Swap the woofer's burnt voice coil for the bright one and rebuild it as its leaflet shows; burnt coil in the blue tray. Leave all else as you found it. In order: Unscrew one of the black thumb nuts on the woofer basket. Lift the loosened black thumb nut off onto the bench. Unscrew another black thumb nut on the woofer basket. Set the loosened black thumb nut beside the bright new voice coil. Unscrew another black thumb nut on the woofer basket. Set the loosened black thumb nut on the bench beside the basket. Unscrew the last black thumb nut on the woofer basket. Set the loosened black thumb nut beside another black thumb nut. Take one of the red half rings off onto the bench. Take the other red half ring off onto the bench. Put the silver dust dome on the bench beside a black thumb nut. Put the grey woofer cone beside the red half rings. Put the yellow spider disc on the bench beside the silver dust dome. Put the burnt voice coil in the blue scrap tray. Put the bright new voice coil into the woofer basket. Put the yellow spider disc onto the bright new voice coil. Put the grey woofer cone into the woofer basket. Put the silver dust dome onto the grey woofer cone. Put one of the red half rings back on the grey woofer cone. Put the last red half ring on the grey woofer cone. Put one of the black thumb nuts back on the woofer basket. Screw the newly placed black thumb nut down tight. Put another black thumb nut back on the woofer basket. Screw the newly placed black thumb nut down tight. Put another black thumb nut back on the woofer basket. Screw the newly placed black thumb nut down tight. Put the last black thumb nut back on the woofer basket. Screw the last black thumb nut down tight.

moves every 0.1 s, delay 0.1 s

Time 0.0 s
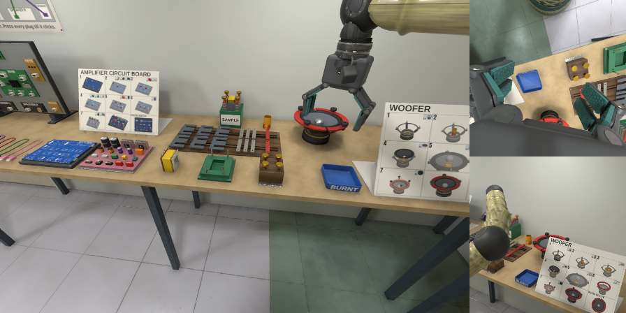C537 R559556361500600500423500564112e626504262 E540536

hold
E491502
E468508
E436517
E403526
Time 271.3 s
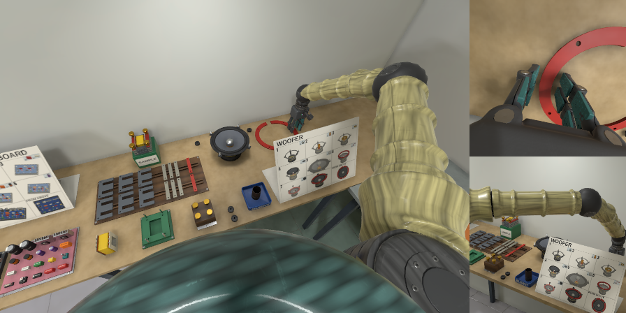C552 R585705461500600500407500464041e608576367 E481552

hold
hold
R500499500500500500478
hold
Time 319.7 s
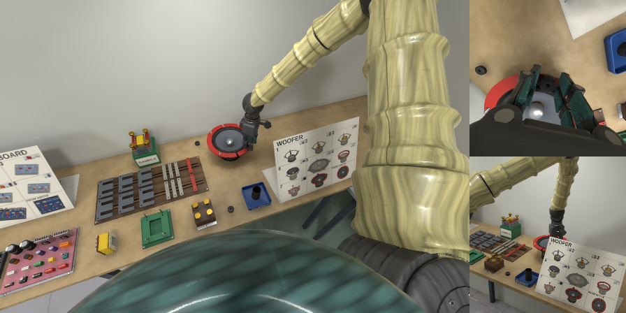C552 R516679407500600500470500405037e575524368 E481552

R500500499500447499500
R500500500500448500500
R500500500500454500500e517513499
R500500500500463500483
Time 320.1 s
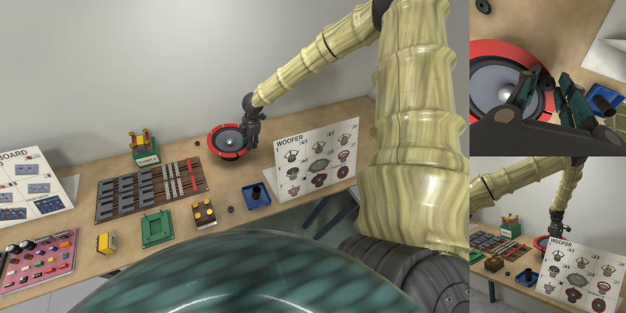C552 R516679407500600500549500413037e585530368 E481552

R500500499500493500500
R499499500500526500500e494493500
R499499499500544500500
R499499499500549500500
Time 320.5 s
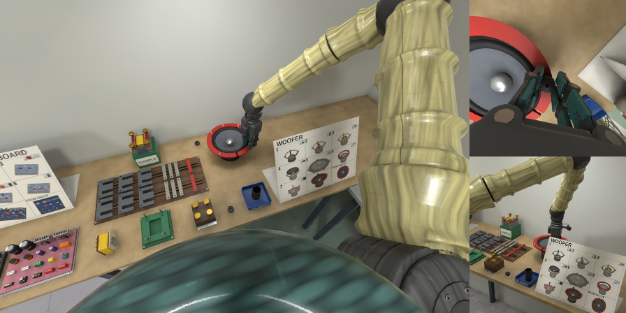C552 R516679407500600500552500414025e585530368 E481552

R498499500500552500492e481486500
R498499500500554500500
R498499500500554500500
R498499501500553500500e475483499
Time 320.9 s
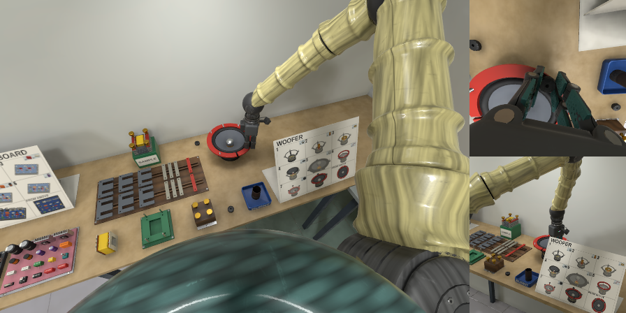C552 R516679406500600500484500401025e578525369 E481552

R498499501500550500500
R499499501501546500500e474486498
R499499502501540500500
R499499502500534500500
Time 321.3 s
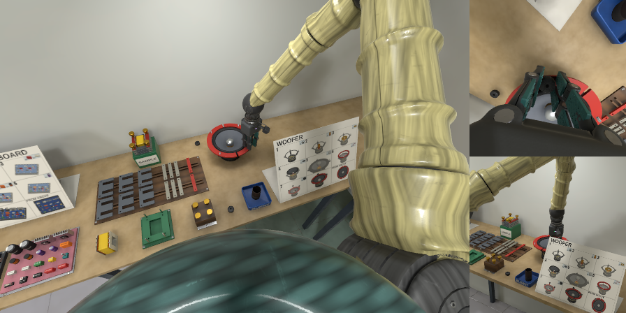C552 R516679406500600500421500439025e567519368 E481552

R499498502500531500500
R499498502501531500500
R499498502501530500500
R499498502501530500500
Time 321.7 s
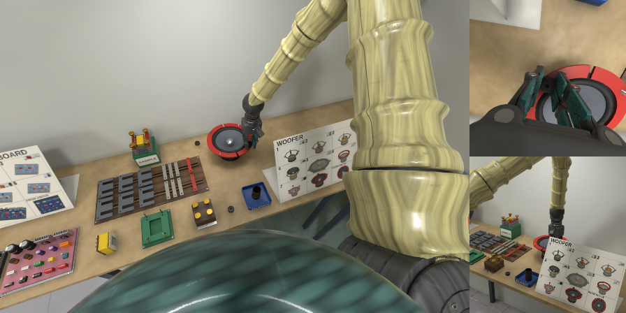C552 R516679406500600499401500485025e558515367 E481552

R500498501501531500500e481493498
R499498500500531500504
R499499500500531500500
R499499500500530500500
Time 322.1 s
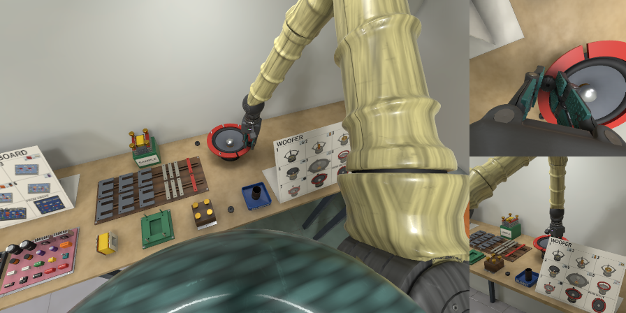C552 R516679406500600500405500531024e550513366 E481552

R499499500500524500500
R499499500500516500500
R500500500500495500500
hold
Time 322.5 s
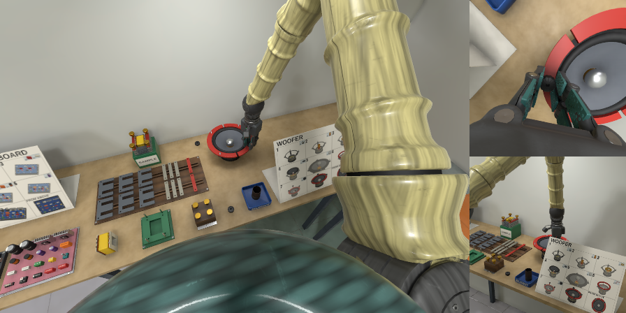C552 R516679407500600500421500561023e543512365 E481552

hold
hold
hold
R500500500500500500514
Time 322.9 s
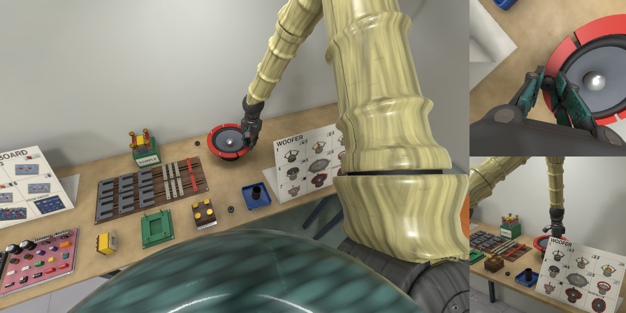C552 R516679407500600500416500554023e545512366 E481552

hold
hold
hold
R499496499
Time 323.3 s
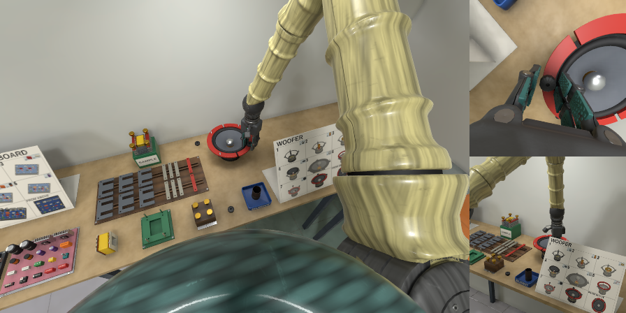C552 R516679407500600500416500554037e545512366 E481552

R499488499
R498477500
R492466503
R482462506500497500500e505478487
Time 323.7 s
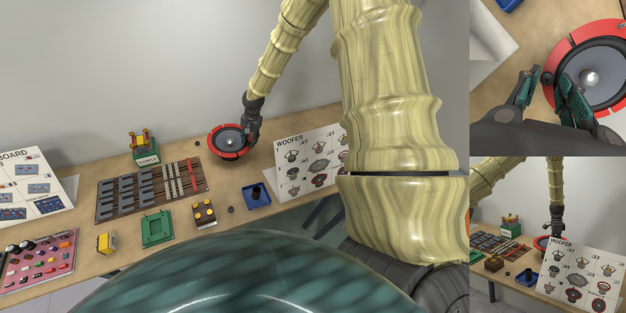C552 R515670407500600500416500554037e546505362 E481552

R469469510500489500500e501488493
R459480514500482500500e495500500
R453492517500479500500e488511506
R451499518500479500500e484518510
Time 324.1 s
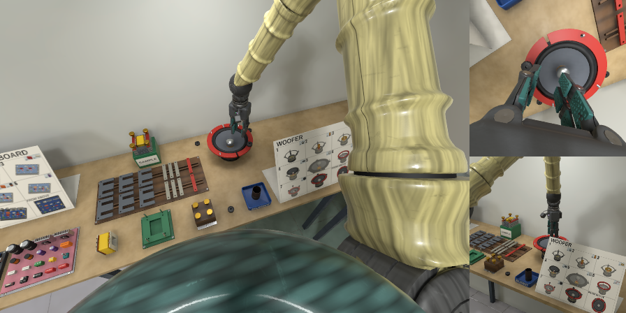C552 R501660412500600500407500537037e546502360 E481552

R450503517500480500500e482522512
R450504517500481500503e480524512
R450505517501481500500e479526511
R449505517501481501500e479527511
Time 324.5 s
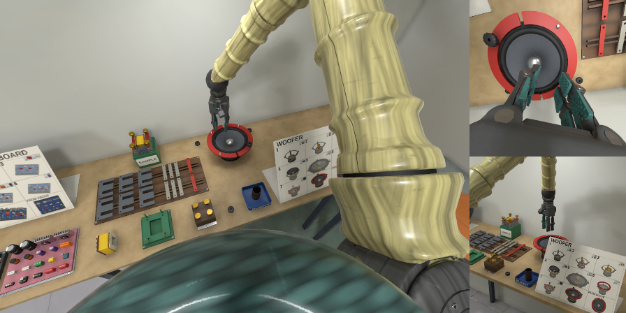C552 R479662420500600500400500507040e537512365 E481552

R450507517500480501500
R452510517500480501500
R455517516501479500500
R460526514501481500500
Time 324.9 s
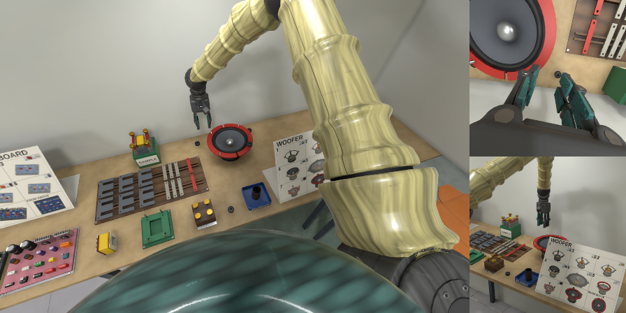C552 R457666427500600499403500477040e527525370 E481552

R470537510501489501500e478544509
R481546506e482543507
R491548503e484539505
R498543501e490534505
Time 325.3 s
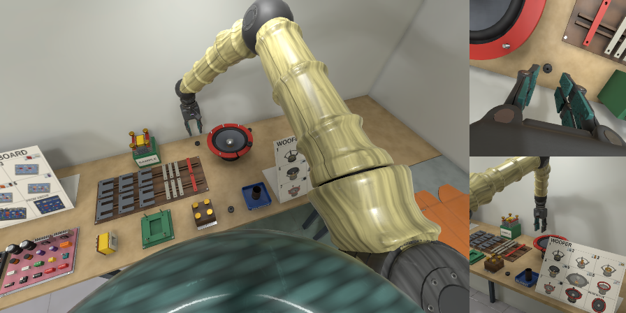C552 R445682431500600499407500463040e517544373 E481552

R501532500
R501521499
R501509500
hold
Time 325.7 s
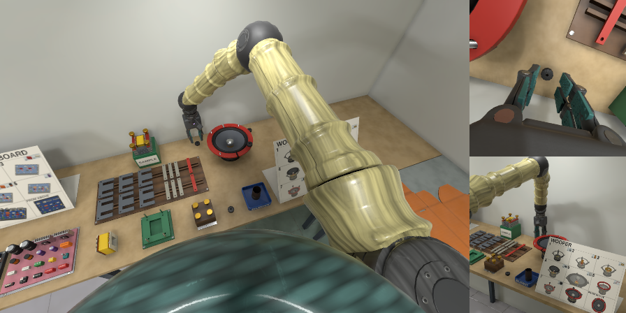C552 R445695431500600500407500464040e514555374 E481552

hold
R500500499
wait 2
R500505500
R500512500
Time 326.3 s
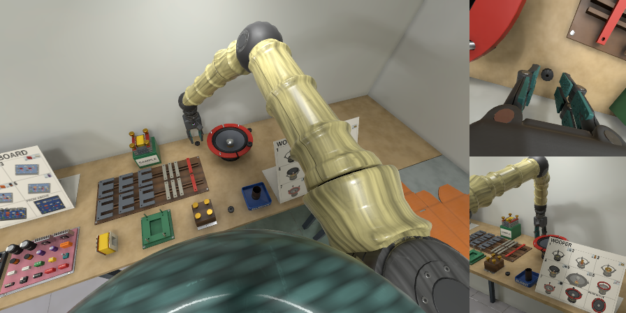C552 R446695431499600500407500464040e514556374 E481552

R500518500500500499500
R500520500
R500518500
R500513500
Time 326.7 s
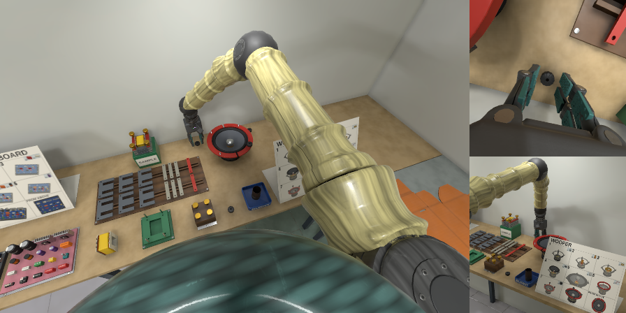C552 R446704431500600500407500464040e511563374 E481552

R500506500
hold
hold
R500499500500500500479
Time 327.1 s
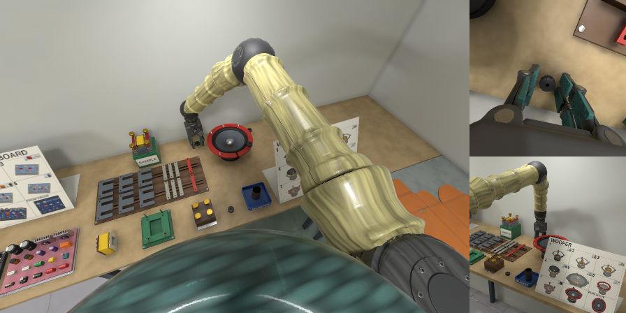C552 R445706431500600500407500464040e511564374 E481552

hold
hold
hold
hold
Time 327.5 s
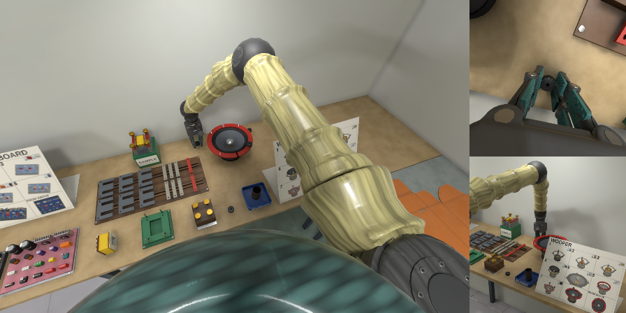C552 R445706431500600500407500464025e511564374 E481552

R500500500500500500492
hold
hold
R500490499
R500479499
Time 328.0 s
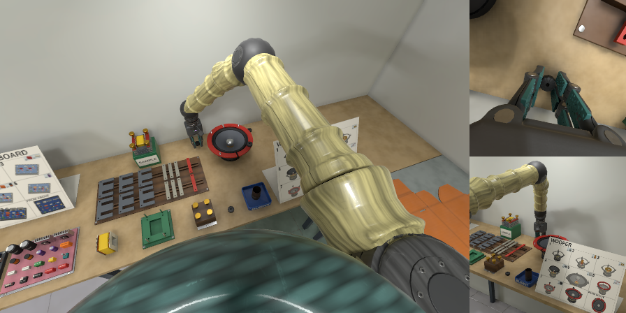C552 R446705431500600500407500464025e511563374 E481552

R500465500e509474500
R500455500
R501449500
R503450499499499500500
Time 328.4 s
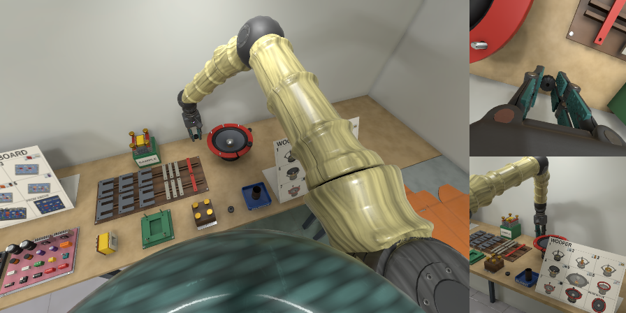C552 R446689431500600501407500464025e514553374 E481552

R506457498499492500500
R509466498500484500500e522478500
R510477499500475499500
R509486499499468499500
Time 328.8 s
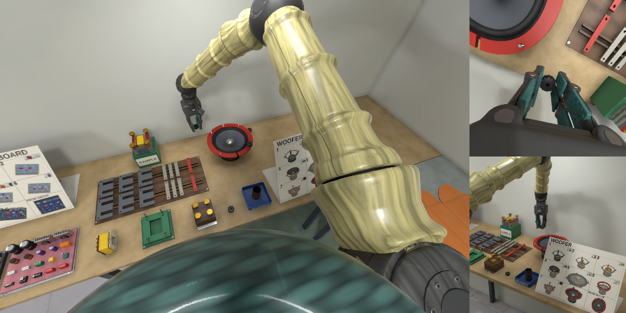C552 R449672430500600501414500448025e521538373 E481552

R508491498499466500500
R508492498500467500500
R509493498500467500500e521502504
R510494498500467500500e522503504
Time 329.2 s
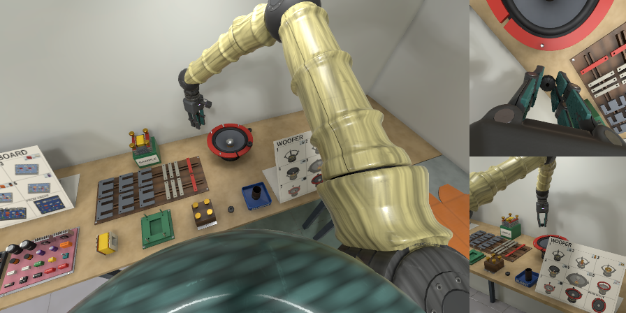C552 R453668430500600500451500413025e530537374 E481552

R511496498500466500500e522504504
R511496498500464500500e522504503
R511496497500464500500e522505503
R510496497500464499500e520505502
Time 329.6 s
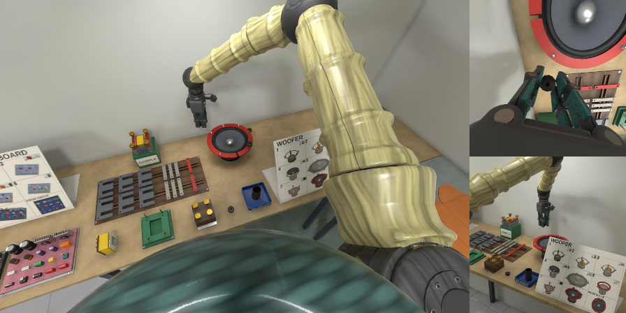C552 R457666429500600500503500400025e539538376 E481552

R509497498500464499500
R509498498500464500500
R507499498499466500500
R506500498500471500500e513507502
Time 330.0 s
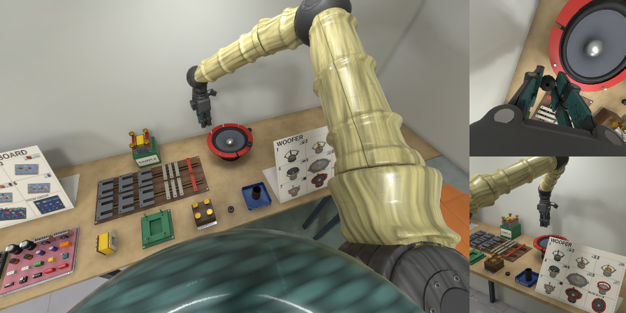C552 R462664428500600500555500416025e547540376 E481552

R508502498500483500500
R509505498500494500500
R506503499
hold
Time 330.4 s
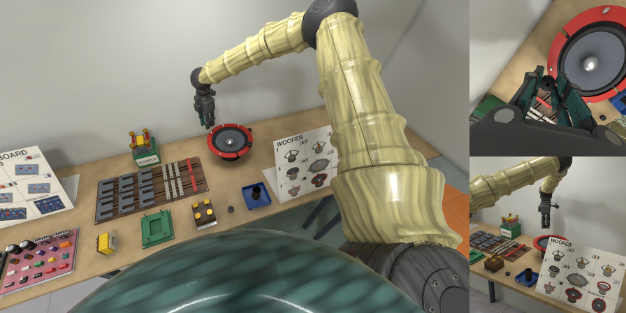C552 R465666427500600500572500430025e552542377 E481552

hold
hold
R503504501
R506510502
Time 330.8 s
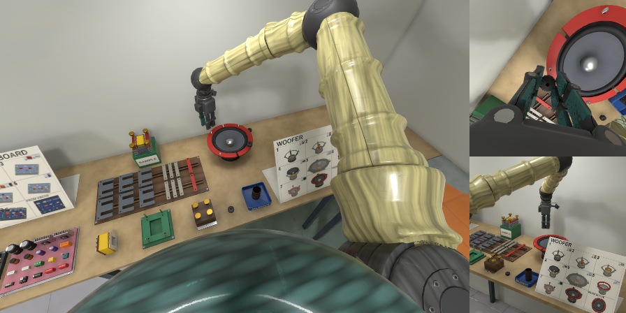C552 R465666427500600500571500430025e553542377 E481552

R505516502
R503519501
R501517500
R500511500
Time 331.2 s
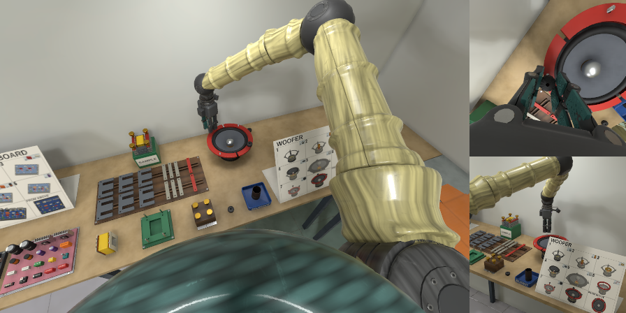C552 R467673428500600500571500430025e552546378 E481552

R500504500
hold
R500500500500499500500
Re502504501
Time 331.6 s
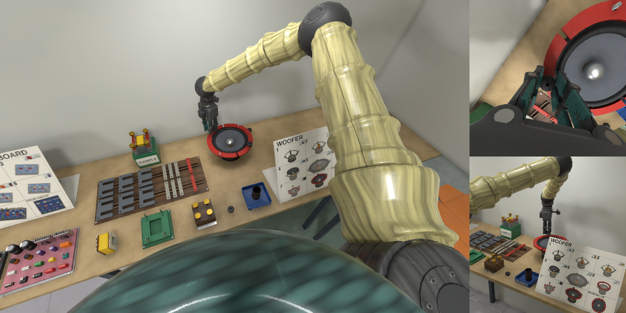C552 R467675428500600500571500430025e551547378 E481552

hold
hold
hold
R500501499
R500502499
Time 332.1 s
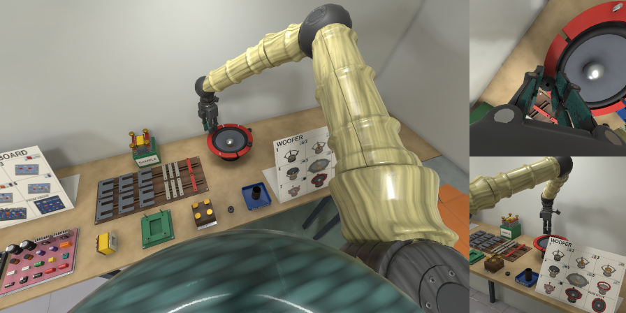C552 R467675428500600500572500431025e552548378 E481552

R500504499
R499504500
R499505499
R500505499
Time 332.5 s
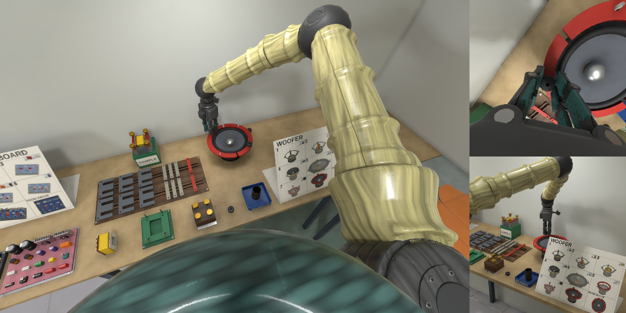C552 R467677428500600500572500431025e552549379 E481552

R500503499
R500499499
hold
hold
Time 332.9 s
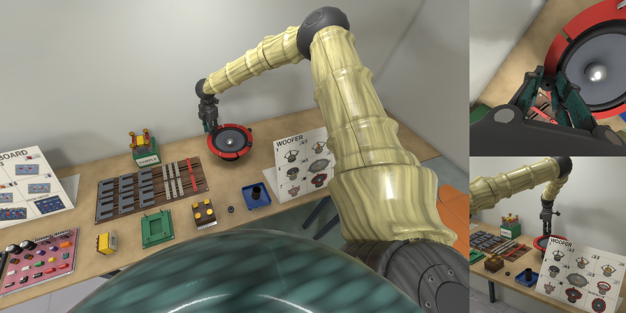C552 R467678428500600500572500430025e551549379 E481552

hold
hold
hold
R500499499500520500500
R500499499500539500500
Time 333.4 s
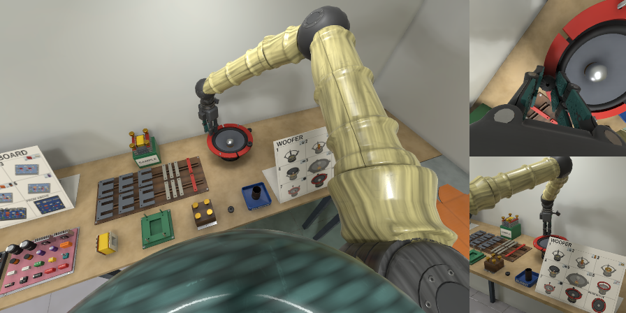C552 R467678428500600500569500428025e551549378 E481552

R499499499500548500500e488489498
R499499499500551500500
R499499499500553500500
R499499499500554500500e482486496
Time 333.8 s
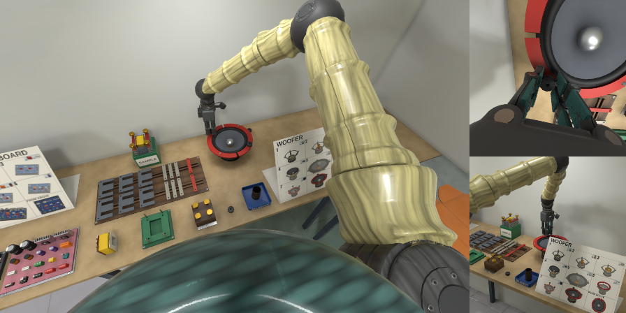C552 R467678428500600500492500400025e544543377 E481552

R499499500500554500500
R499499500500554500500e481487495
R499499500500555500500
R499499500500555501500
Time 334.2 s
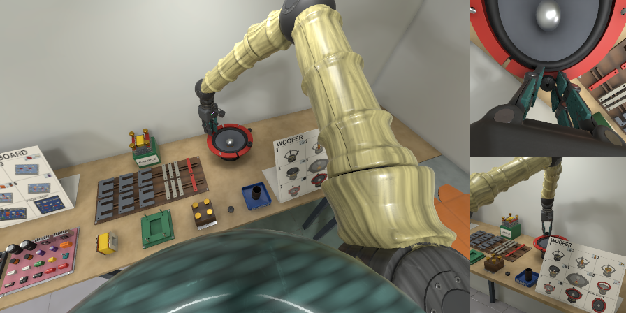C552 R467678428500600500427500431025e538538376 E481552

R499499500500554501500e478486493
R499499500500555500500
R499499500500555500500e476487491
R499499500500554501500
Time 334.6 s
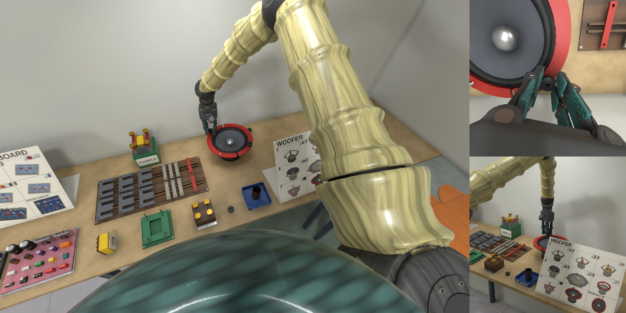C552 R467678428500600500400500508025e527532372 E481552

R499499500500554500500
R499499500500555500500e474490489
R499499500501555500500
R499499499501553500500
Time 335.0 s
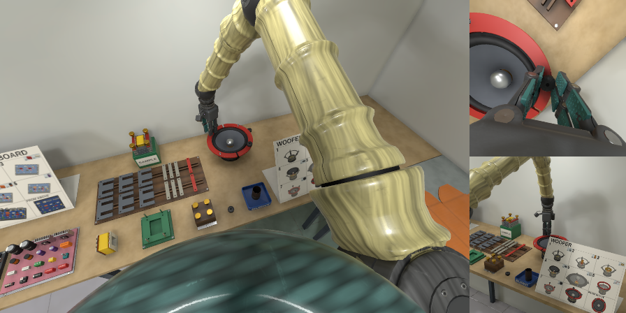C552 R467678428500600499439500579025e516528368 E481552

R499499499501548500500
R499499499500537500512e483496492
R500499499500506500500
R500499499501473500500
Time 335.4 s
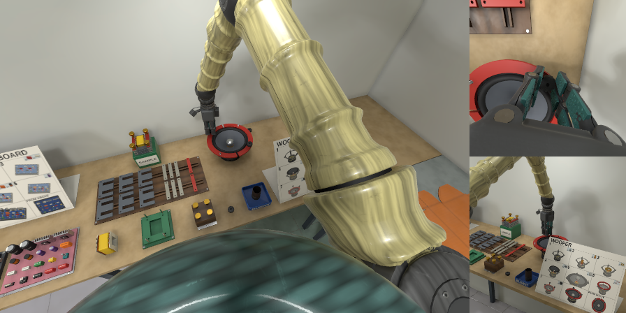C552 R467678428500600499496501600029e506526364 E481552

R501500500501454500500
R500500500500447500500e529506512
R500500500500446500500
R501500500500445500500
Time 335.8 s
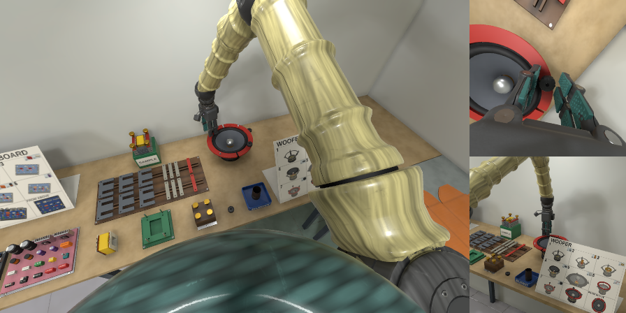C552 R467678428500600500433500574037e514527367 E481552

R500500500500445500500e530511511
R500500500500446500500
R500500500500446500500e528513509
R500500499500446499500
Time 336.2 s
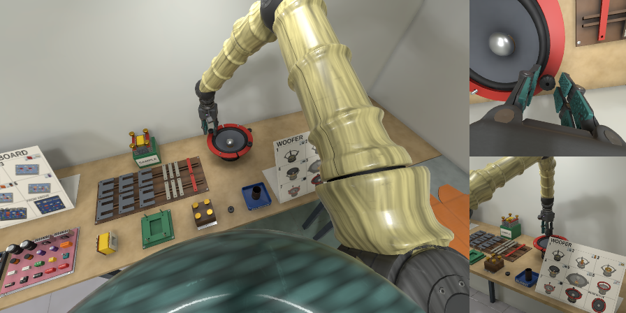C552 R467678428500600500400500500037e526532372 E481552

R500500499500445500500e525514508
R500499500500446500500
R501500500500446500500e523515506
R500501500500446500500
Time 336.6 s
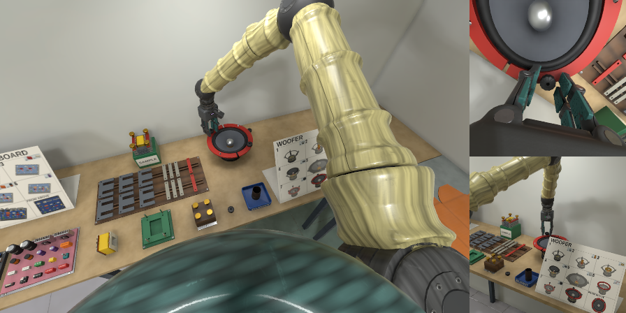C552 R467678428500600500433500425037e537537375 E481552

R500500500500446500500e519515505
R500500500500446500500
R500500499500446500500e517515504
R500500500500448500500
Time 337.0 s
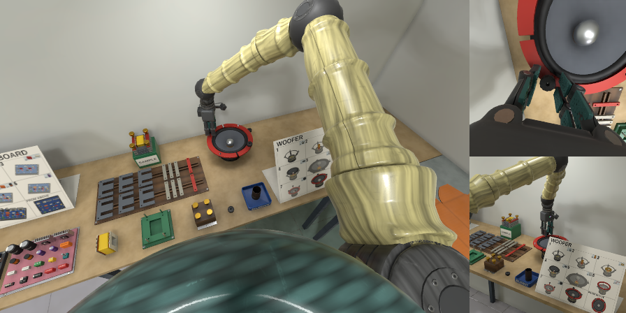C552 R467678428500600500510500401037e545544377 E481552

R500500499500453500500e513513503
R500500500500461500482
R499500499500490500500
R499500500500525500500e494495499
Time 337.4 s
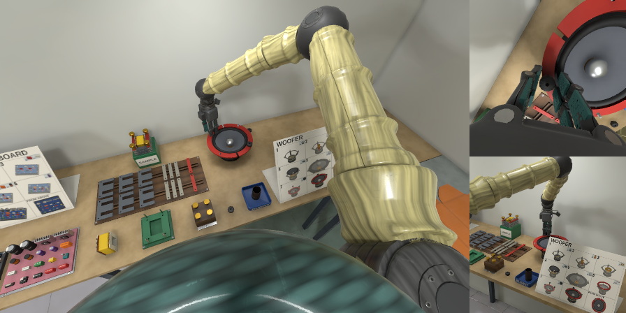C552 R467678428500600500564500423025e550549378 E481552

R499499499500544500500
R500499500500551500500e488487497
R500499500500554500493
R500499500500554500504e483485496
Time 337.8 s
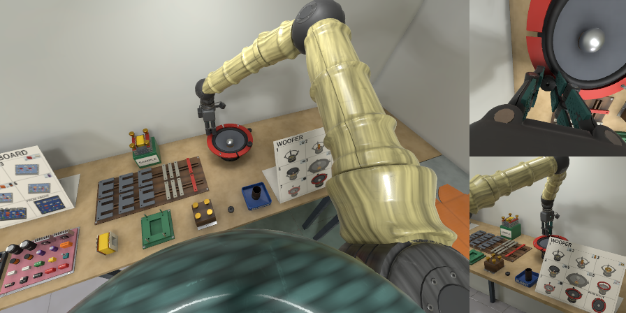C552 R467678428500600500506500400024e547545378 E481552

R500499500500554500500e483486496
R500499500500555500500
R500499500500555500500e479486495
R499499500500555500500
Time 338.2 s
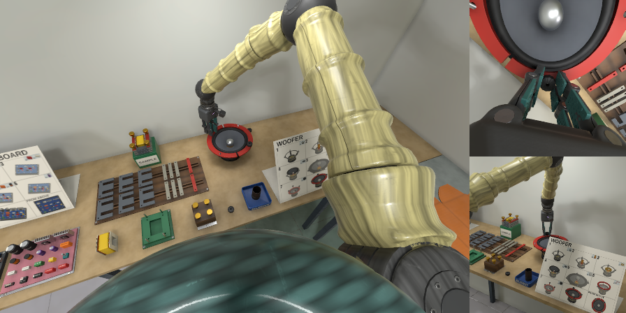C552 R467678428500600500430500428024e539539376 E481552

R499499500500554500500e477488494
R499499500500554500500
R500499500500555500500
R500499500500555500500e474488491
